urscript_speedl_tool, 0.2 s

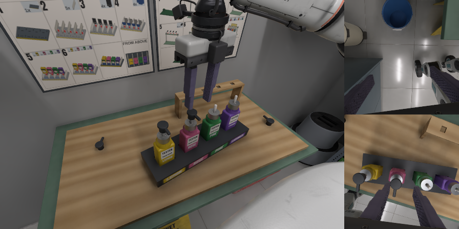R 71 259 348, 0 100 1, 85 0 53, 52. L -400 409 -122, 0 100 0, 85 0 53, 128. Base. Head -32 42. Camera 507, 0 67 75, 100 0 0

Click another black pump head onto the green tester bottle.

speedl(in_tool([-0.034, 0.197, -0.034, 0.03, -0.03, 0.07]), a=5) # right
rq_move(151) # right
speedl(in_tool([0.000, 0.000, 0.000, 0.00, 0.00, 0.00]), a=5) # left
rq_move(0) # left
set_base([0.000, 0.000, 0.00])
set_head([0.00, 0.00])
